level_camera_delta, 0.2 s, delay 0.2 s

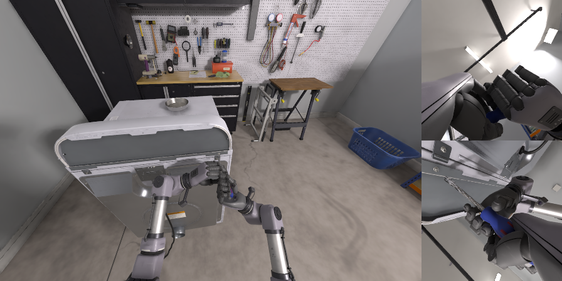R 53 415 299, -14 -98 13, -97 16 16, 0, tips 30 67 102, 22 44 66, 5 39 64, -11 37 60, -27 36 55. L 54 479 339, 96 26 11, -26 96 -1, 20, tips 15 -27 125, 22 -62 126, 5 -61 126, -12 -61 122, -31 -61 109. Base. Head 0 40. Camera 1385, 0 64 77, 100 0 0

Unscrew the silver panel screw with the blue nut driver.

R500499501500500500500t501522477i500499493m500502498r500503495l500500500 L500500500501500500481t505457480i498524489m500510494r501506500l501505500 B500500500
